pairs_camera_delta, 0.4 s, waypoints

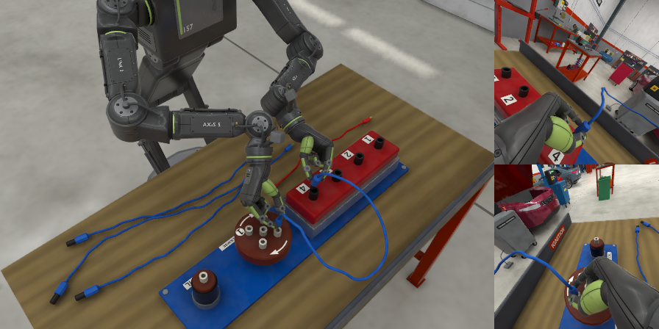R 68 128 1014, 58 78 23, -73 62 -29, 4, tips 15 33 124, 16 59 126, 7 45 63, -10 43 56, -22 42 51. L 173 27 1072, -4 96 -26, -100 -6 -8, 6, tips 15 -28 124, 16 -56 126, 7 -44 69, -10 -41 61, -22 -40 55. Base. Camera 1004, 0 -66 -76

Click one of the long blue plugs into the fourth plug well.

R: position x=+0 y=+7 z=+8 rotation rx=-0.5 ry=+0.3 rz=-0.2 grip=-4 thumb thumb_x=+0 thumb_y=+13 thumb_z=-4 index index_x=+2 index_y=-14 index_z=-5 middle middle_x=+0 middle_y=+0 middle_z=+0 ring ring_x=+0 ring_y=+0 ring_z=+0 little little_x=+0 little_y=+0 little_z=+0 | L: position x=+0 y=+0 z=+0 grip=-6 thumb thumb_x=+1 thumb_y=-9 thumb_z=-3 index index_x=+1 index_y=+10 index_z=-3 middle middle_x=+0 middle_y=+0 middle_z=-1 ring ring_x=+0 ring_y=+0 ring_z=+0 little little_x=+1 little_y=+0 little_z=+0 | base forward=+0 left=+0 turn_left=+0.0
